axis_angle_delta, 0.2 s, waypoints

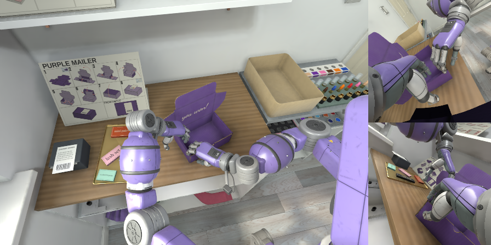R 508 108 871, 39 22 -89, 78 43 45, 32, tips 15 25 124, 21 77 125, 4 67 125, -13 68 122. L 580 158 909, -2 2 -100, -7 100 2, 62, tips 15 -8 124, 21 -85 125, 4 -85 125, -13 -85 121. Base. Camera 253 271 1548, 52 -24 -82, -41 -91 0

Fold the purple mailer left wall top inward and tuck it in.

right position: 0.1 0.0 1.1; rotation: 0.54 -0.77 -0.33 0.6; gripper: 2.9; thumb: 0.1 0.3 0.0; index: 0.0 -0.3 0.0; middle: 0.0 -0.1 0.0; ring: 0.0 -0.1 0.0
left position: -0.7 3.7 1.0; rotation: 0.00 -0.01 1.00 9.4; gripper: 6.2; thumb: 0.0 0.0 0.0; index: 0.0 0.0 0.0; middle: 0.0 0.0 0.0; ring: 0.0 0.0 0.0
base: 0.0 0.0 0.0
